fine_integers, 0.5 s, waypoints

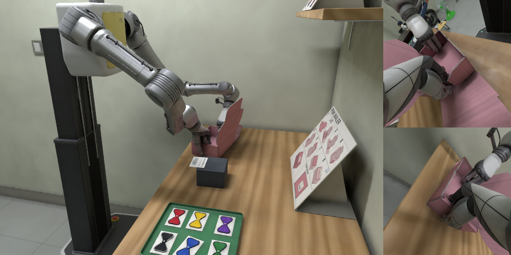R 488 46 821, 21 -14 -97, 33 94 -7, 3, tips 16 36 134, 24 56 133, 5 55 132, -11 46 57. L 578 228 834, 17 5 -98, 34 93 11, 3, tips 17 -42 133, 24 -61 134, 6 -60 134, -11 -58 132. Base. Camera 668 -1251 1430, -17 92 -35, 98 18 -1
48815,4583,82098,4812,28596,-1581,316,1621,3625,13398,2409,5583,13278,531,5537,13189,-1138,4611,5700,57791,22806,83384,5314,29273,1176,259,1719,-4179,13316,2443,-6127,13434,596,-5989,13375,-1128,-5797,13160,0,0,0

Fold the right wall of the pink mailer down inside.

48862,4379,80632,4958,28686,-1424,0,2027,7268,11712,2261,4666,12878,527,4591,12732,-1145,4618,6052,54079,24576,83553,5311,29290,1150,1689,1544,-3406,13396,2437,-6773,13498,597,-6693,13498,-1130,-6858,13095,-1,13,7
